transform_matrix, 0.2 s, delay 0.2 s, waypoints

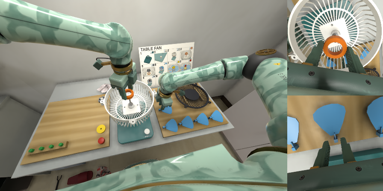R 414 -194 857, 0 0 -100, -100 2 0, 26. L 416 -8 1041, 0 1 -100, 83 -56 -1, 50. Base. Camera 138 -18 1367, 59 -13 -79, -22 -98 0
right matrix: -0.015 -1.000 -0.003 0.414 -1.000 0.015 0.002 -0.194 -0.002 0.003 -1.000 0.857; gripper: 0.026
left matrix: 0.557 0.830 -0.003 0.416 0.830 -0.557 0.010 -0.008 0.006 -0.008 -1.000 1.041; gripper: 0.050
base: 0.000 0.000 0.000

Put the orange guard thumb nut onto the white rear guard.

right matrix: -0.015 -1.000 -0.003 0.415 -1.000 0.015 0.002 -0.193 -0.002 0.004 -1.000 0.857
left matrix: 0.544 0.839 -0.004 0.414 0.839 -0.544 -0.002 -0.013 -0.004 -0.003 -1.000 0.990; gripper: 0.040
base: -0.001 0.000 -0.001
